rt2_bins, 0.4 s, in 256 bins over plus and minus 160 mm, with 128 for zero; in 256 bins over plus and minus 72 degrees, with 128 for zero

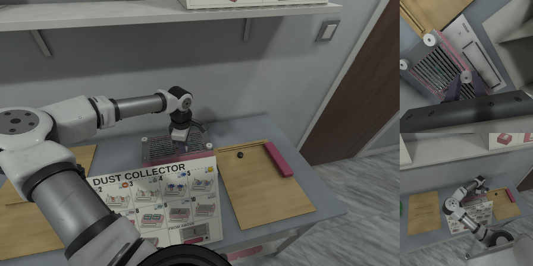R 719 -54 144, -1 0 -100, -93 37 1, 26. Base. Camera 250 -17 673, 70 -15 -70, -21 -98 0

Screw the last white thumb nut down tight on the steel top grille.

0 135 171 130 128 128 157 220 128 128 128
